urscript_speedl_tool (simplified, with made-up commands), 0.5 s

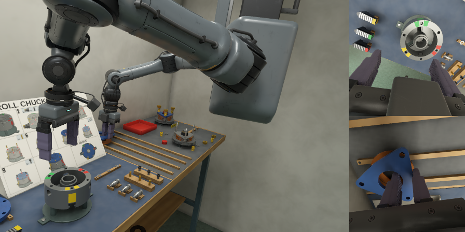R -271 475 1140, -3 100 -7, 92 0 -40, 23. L -267 302 601, 0 100 0, 23 0 97, 94. Base. Camera 1376, 4 28 96, 99 -14 0

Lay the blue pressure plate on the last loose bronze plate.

right: speedl(in_tool([0.001, 0.000, 0.028, 0.01, 0.01, -0.01]), a=5)
right: rq_move(218)
left: speedl(in_tool([0.000, 0.000, 0.000, 0.00, 0.00, 0.00]), a=5)
left: rq_move(0)
set_base([0.000, 0.000, 0.000])
